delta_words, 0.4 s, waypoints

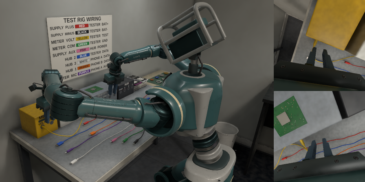R -121 514 1215, -12 98 13, 75 0 66, 21. L -365 515 884, -16 98 9, 46 -1 89, 21. Base. Camera 611, 2 38 92, 100 -4 0

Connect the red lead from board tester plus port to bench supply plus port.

R right 91 down 2 away 107 tipnear 1 cw 25 L right 43 away 41 ccw 27 B500500500
